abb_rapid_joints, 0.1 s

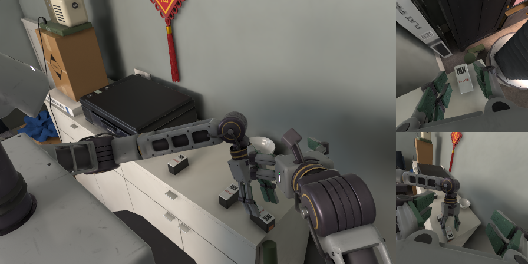R joints 18 50 -9 144 -113 58 7, 479 -99 342, 60 72 -35, 77 -64 0, 112. L joints 50 27 -55 96 -105 84 -44, 542 -16 79, -7 -47 -88, -99 16 0, 59. Torso joints 269. Camera 17 -360 768, 55 60 -57, 69 -71 -8
T_ROB_R: MoveAbsJ [18.2,50.0,-8.7,143.7,-113.5,58.4,7.0], vmax, fine, tool0;
T_ROB_R: g_MoveTo 111.9;
T_ROB_L: MoveAbsJ [49.7,26.7,-55.1,96.0,-105.2,84.4,-44.1], vmax, fine, tool0;
T_ROB_L: g_MoveTo 59.3;
Set_torso [268.8];

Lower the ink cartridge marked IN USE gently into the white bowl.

T_ROB_L: MoveAbsJ [48.7,25.7,-56.5,94.9,-106.9,82.4,-44.0], vmax, fine, tool0;
T_ROB_L: g_MoveTo 55.7;
